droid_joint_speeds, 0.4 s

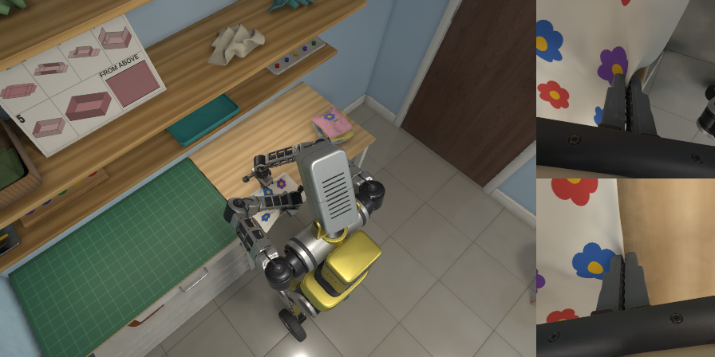R joints 80 13 -107 65 -90 70 -37, 505 -65 807, -4 0 -100, 100 0 -4, 2. L joints 83 -4 -119 100 -123 71 26, 354 -64 808, 35 0 -94, -94 0 -35, 4. Torso joints 427. Base. Camera -166 413 2303, 40 -30 -86, -64 -77 -3

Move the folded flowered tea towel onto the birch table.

[0.16, 0.08, 0.06, 0.19, 0.06, 0.14, 0.07, 0.97, 0.18, 0.02, 0.10, 0.18, 0.07, 0.14, 0.06, 1.00, -0.001, 0.000, 0.000, 0.000]
